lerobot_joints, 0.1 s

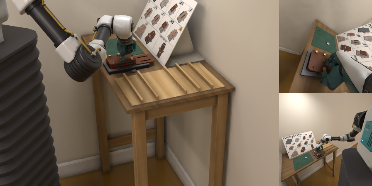R joints -11 44 115 48 -60 -7, 397 -346 40, 0 0 -100, 92 40 0, 8, tips 18 30 106, 18 63 108, 7 44 69, -10 41 62, -22 40 56. Torso joints 438. Base. Camera -1104 -1148 851, 78 38 -50, 42 -91 -4
{"j1.pos": -11.1, "j2.pos": 43.8, "j3.pos": 115.1, "j4.pos": 47.5, "j5.pos": -60.4, "j6.pos": -7.3, "grip.pos": 9, "thumb_x.pos": 17.5, "thumb_y.pos": 30.0, "thumb_z.pos": 106.4, "index_x.pos": 17.7, "index_y.pos": 63.4, "index_z.pos": 107.8, "middle_x.pos": 6.7, "middle_y.pos": 43.5, "middle_z.pos": 69.2, "ring_x.pos": -10.1, "ring_y.pos": 40.5, "ring_z.pos": 61.8, "little_x.pos": -21.7, "little_y.pos": 39.6, "little_z.pos": 55.7, "t1.pos": 437.5, "forward.pos": 0.0, "left.pos": 0.0, "turn_left.pos": 0.0}

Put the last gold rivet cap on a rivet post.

{"j1.pos": -8.1, "j2.pos": 42.0, "j3.pos": 116.0, "j4.pos": 47.6, "j5.pos": -64.6, "j6.pos": -8.5, "grip.pos": 8, "thumb_x.pos": 17.6, "thumb_y.pos": 29.8, "thumb_z.pos": 106.1, "index_x.pos": 17.2, "index_y.pos": 63.7, "index_z.pos": 107.7, "middle_x.pos": 6.6, "middle_y.pos": 43.6, "middle_z.pos": 73.0, "ring_x.pos": -10.2, "ring_y.pos": 39.9, "ring_z.pos": 65.2, "little_x.pos": -21.7, "little_y.pos": 39.6, "little_z.pos": 57.7, "t1.pos": 437.5, "forward.pos": -0.1, "left.pos": -0.1, "turn_left.pos": 0.0}
